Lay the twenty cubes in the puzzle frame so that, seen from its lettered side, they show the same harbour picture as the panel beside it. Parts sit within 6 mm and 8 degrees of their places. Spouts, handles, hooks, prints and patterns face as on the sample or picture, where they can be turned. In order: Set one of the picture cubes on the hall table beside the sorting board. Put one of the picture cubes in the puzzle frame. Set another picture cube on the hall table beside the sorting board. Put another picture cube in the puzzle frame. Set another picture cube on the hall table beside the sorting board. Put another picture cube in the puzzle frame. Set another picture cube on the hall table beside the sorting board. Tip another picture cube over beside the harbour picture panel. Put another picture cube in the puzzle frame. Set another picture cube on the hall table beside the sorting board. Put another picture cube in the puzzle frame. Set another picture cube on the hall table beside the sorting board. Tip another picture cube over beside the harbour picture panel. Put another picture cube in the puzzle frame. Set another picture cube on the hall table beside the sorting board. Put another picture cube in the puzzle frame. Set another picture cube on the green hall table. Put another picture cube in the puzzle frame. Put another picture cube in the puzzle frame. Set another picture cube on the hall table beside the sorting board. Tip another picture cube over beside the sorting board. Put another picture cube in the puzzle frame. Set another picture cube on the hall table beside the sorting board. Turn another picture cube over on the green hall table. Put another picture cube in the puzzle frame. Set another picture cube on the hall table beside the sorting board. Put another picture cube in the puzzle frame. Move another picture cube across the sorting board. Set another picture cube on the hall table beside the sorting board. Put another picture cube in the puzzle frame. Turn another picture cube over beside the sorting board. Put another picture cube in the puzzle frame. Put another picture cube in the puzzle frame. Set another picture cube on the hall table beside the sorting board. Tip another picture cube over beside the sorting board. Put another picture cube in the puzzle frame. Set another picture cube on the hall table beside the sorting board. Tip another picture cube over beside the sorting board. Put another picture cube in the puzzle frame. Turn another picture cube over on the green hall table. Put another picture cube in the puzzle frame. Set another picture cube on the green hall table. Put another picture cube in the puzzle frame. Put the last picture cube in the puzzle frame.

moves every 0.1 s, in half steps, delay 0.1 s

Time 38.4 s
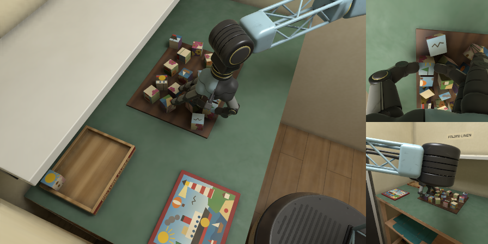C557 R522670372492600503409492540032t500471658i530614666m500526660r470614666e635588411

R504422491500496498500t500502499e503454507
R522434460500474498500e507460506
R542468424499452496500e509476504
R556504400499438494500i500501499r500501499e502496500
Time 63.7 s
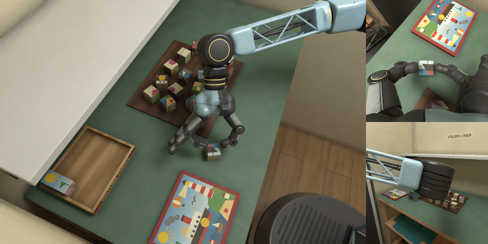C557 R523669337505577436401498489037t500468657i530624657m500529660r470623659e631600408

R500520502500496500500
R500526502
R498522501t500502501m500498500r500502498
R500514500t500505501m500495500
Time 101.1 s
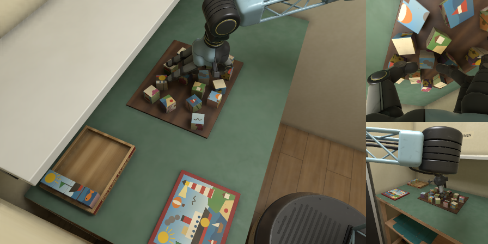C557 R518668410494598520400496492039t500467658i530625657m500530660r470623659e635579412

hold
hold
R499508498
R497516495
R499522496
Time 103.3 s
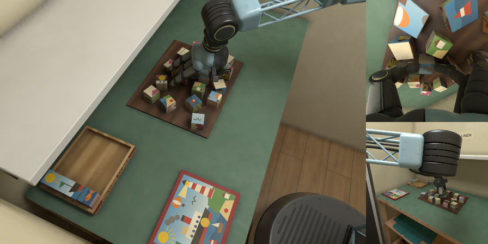C557 R518671409494598520400496492032t500471658i530611668m500526660r470615665e635581412

R500420490e505456503
R501420459e501456502
R505450415e492474500
R508488379500498498500e478492499
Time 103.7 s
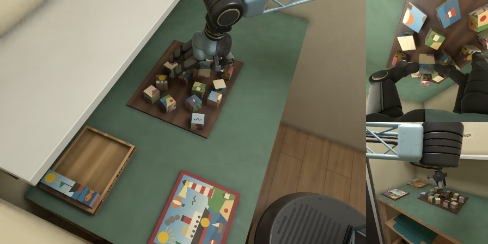C557 R518658406494598520400495492032t500471658i530611668m500526660r470611668e636574412

R508504366e468504495
R509508364500498500500e461510493
R509506364e455510492
R509514363498498500500e447516490
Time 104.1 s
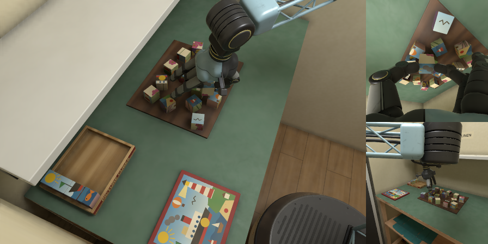C557 R520656381493598521401495491032t500471658i530611668m500526660r470611668e630573412

R509510364e436514485
R508508366e428514481
R508510366e425522478
R507528382498498500500e428530475
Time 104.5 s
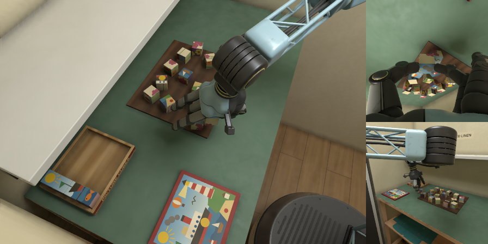C557 R522658354493598521401495490032t500471658i530611668m500526660r470611668e618576409

R507556409e442542476
R504572446e463548481
R502566476e486540491
R501546496e499528496
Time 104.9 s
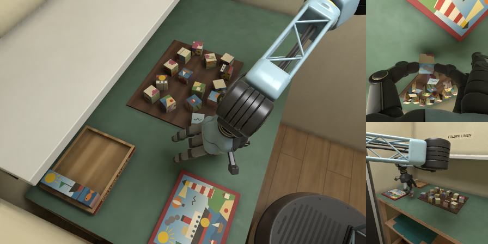C557 R523668335493598521401495489032t500471658i530611668m500526660r470611668e606583404

R502526500
R500512502
hold
hold
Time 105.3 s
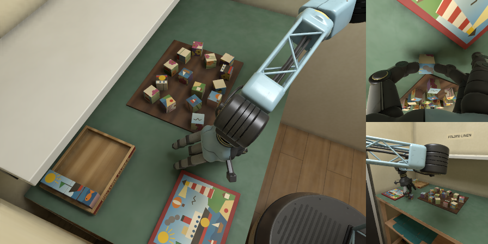C557 R523674334493598520401495489032t500471657i530611668m500526660r470611668e606587404

Rt500501500
Rm500499500
Rt500499500m500501500
R500498500
R500484500498500500500t500498500m500502500
R500468502492500498500t500498500e515488508
R501468506468498495500t500497500i500507495m500504500r500507495e559514518
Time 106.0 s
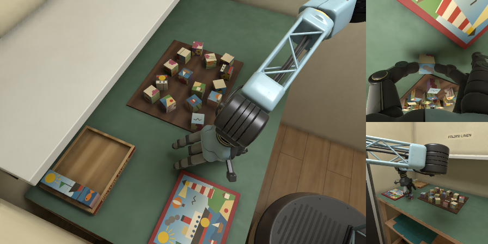C557 R523674334493598520401495489033t500470657i530611668m500527660r470611668e606587404

R499480512443498491500i500510492m500503500r500510492e597550523
R500492518428498492500i500511491r500511491e609576515
R498498516426498493500i500508493r500508493
R497502512428498493500r500505496e568558499
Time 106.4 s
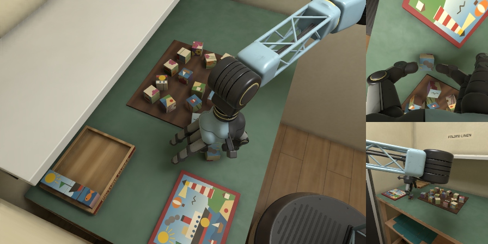C557 R524669336498599488401497489039t500468657i530619662m500530660r470619662e621594407

R497504512430498492500i500503498r500503497e543530500
R497504512434498491500e524510502
R498504510444500493500r500501499e512504501
R499504506458500494500e504506499
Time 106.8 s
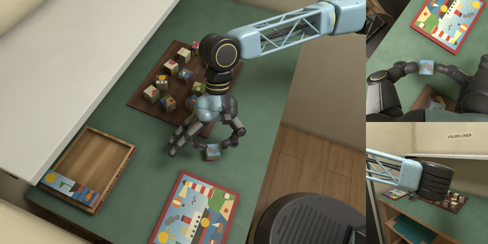C557 R523669336504586449401497488040t500467657i530624657m500530660r470624658e631601408

R499502504478500497500
hold
hold
hold
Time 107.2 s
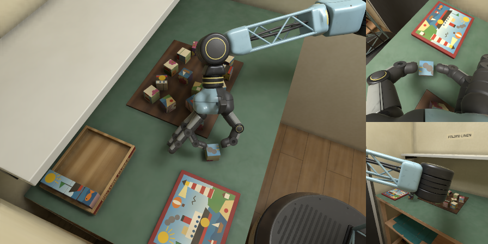C557 R523669337506571430401498489040t500467657i530624657m500530660r470625657e631602407

hold
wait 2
R500510500498502500500
R499520498
R499524498
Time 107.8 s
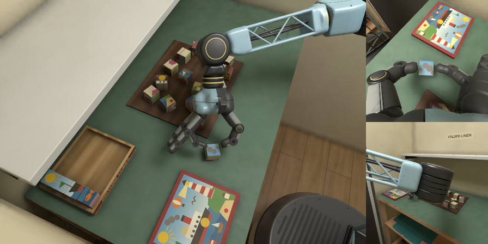C557 R523670337506571430401498489040t500467657i530624657m500530660r470625657e631602407

R498520500t500502500m500498500
R500516500t500506500m500495500e498494501
Re495480505
R500504500m500495500e494472507
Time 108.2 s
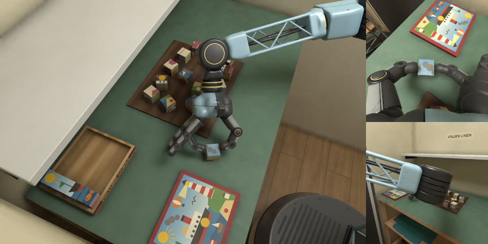C557 R523674337506570429401498490037t500468657i530624657m500529660r470625657e631604407

Rt500499500m500499499r500499501e492472506
R500500500t500499500i500497503m500498499r500495505
R500498500i500495504r500493506
Rt500501500i500494505m500497499r500493506
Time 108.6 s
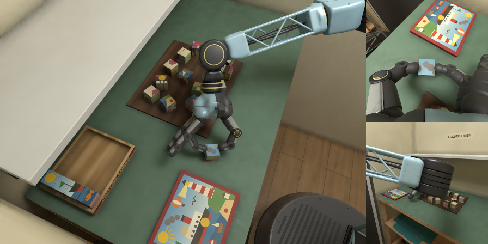C557 R523674337506570429401498490033t500470658i530624658m500527660r470624658e629599408

R500496502
R500494500t500502499i500499500r500495504
R500492500i500501499r500495503
R500478500t500502499
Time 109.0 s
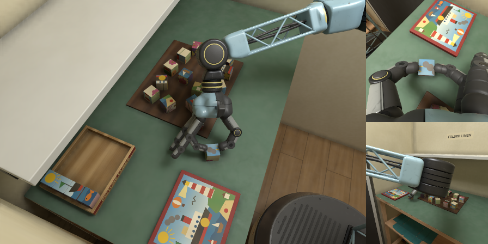C557 R523674337506570429401498490032t500470658i530615666m500526660r470617664e629598408

R498460500500502500500r500497502e505480505
R480438497500512500500m500497499r500498502e504470507
R456428494500526500500e503468507
R416446491500548500500e495472505
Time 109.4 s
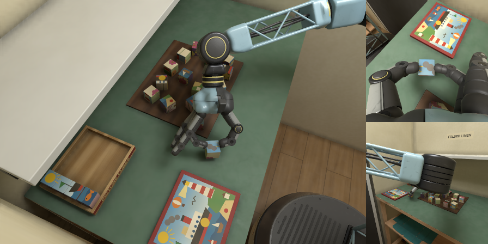C557 R522666337504571429400498493032t500471658i530613667m500526660r470612667e630595409

R386476486500566502500r500500499e487484501
R373496483500574502500e478484499
R375498483500572502500e467470499
R391500483500564502500r500499500e456458496
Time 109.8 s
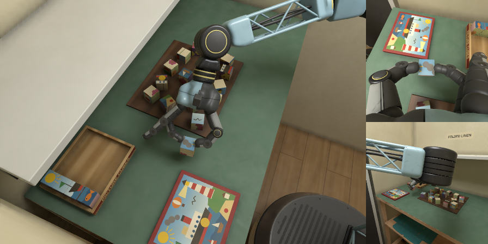C557 R501660334477571434405499532032t500471658i530613667m500526660r470611668e627589409

R407500485499556504500
R419500487499550504500
R427500489501544502500
R439500490501536502500e432414482
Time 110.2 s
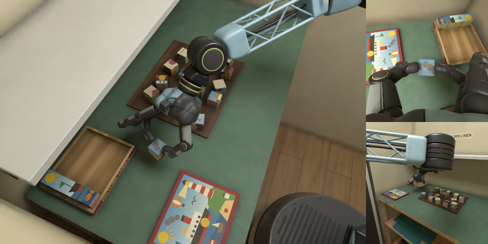C557 R480660332453571448425499566032t500471658i530613667m500526660r470610667e617579408

R449500490501530502500e439424480
R457500492500526502500e447442480
R455498492500526502500e453464481
R455500492500526500500e464502486
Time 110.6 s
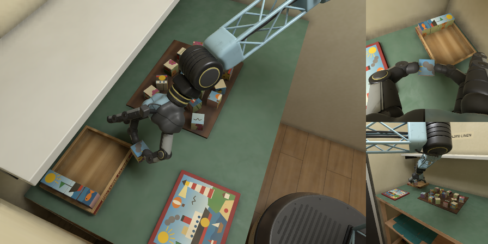C557 R469660330442571459441498581032t500471658i530613667m500526660r470610668e605564405

R453502491500528500500
R443502491500532500500
R432498490501538502500
R430500490502540500500
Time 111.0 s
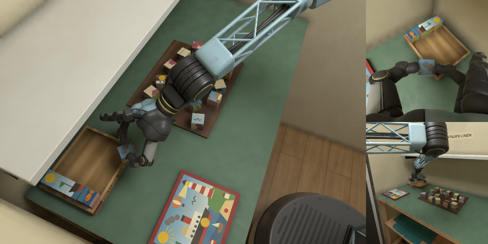C557 R461660329437571469455499589032t500471658i530613667m500526660r470610668e597568402

R424500491502544500500
R409500487500552500500
R393502481500560502500
R390500481501562502500
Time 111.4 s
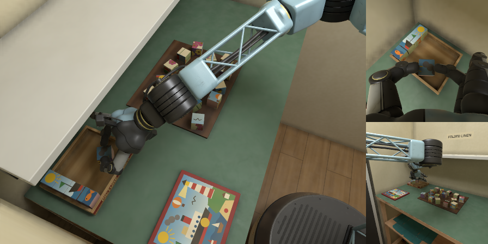C557 R443660327430571491486499599032t500471658i530613667m500526660r470610668e586583395

R395500482502560500500
R405500484502556500500e393546393
R421502488502546500500e412540402
R443504491502534500500e434526421
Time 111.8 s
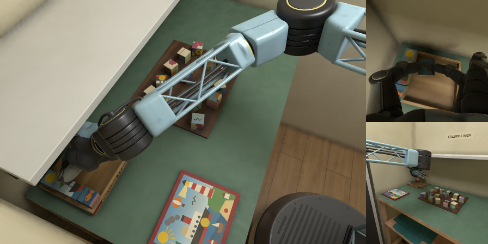C557 R422659324432571519525499597032t500471658i530613667m500526660r470610668e564593376

R470498497
R492500498502508500500
R502502500502502500500
hold
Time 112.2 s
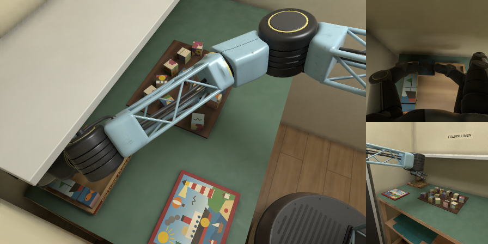C557 R414660323436571529540498592032t500471658i530613667m500526660r470610668e555596365

Rt500502499m500498500r500501500
hold
hold
hold
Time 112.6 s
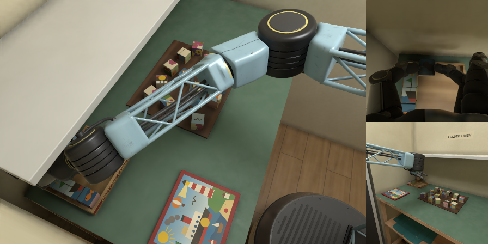C557 R414660323436571530540498592032t500471657i530613667m500526660r470611667e555596365

R500514502
R500528502
R498542500
R496540499
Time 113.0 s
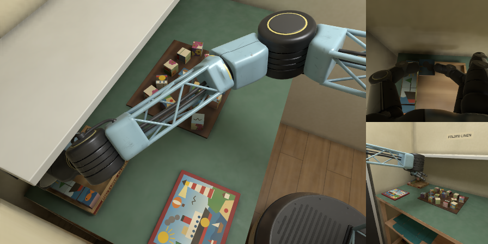C557 R414663323436571530540498592032t500471657i530613667m500526660r470611667e555597365

R496538499
R495530497
R495518497
R493506496
